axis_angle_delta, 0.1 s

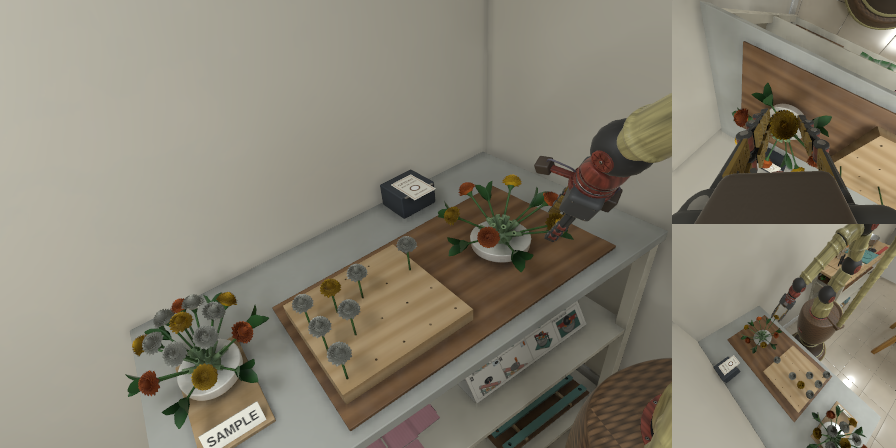R 436 -19 170, 50 -7 -86, -56 73 -39, 44. Base. Camera -161 455 761, 81 -5 -59, -21 -96 -20

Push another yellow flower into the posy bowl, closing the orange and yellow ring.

position: 0.4 0.2 -0.5; rotation: -0.34 -0.13 0.93 0.1; gripper: 3.4
base: 0.0 0.0 0.0
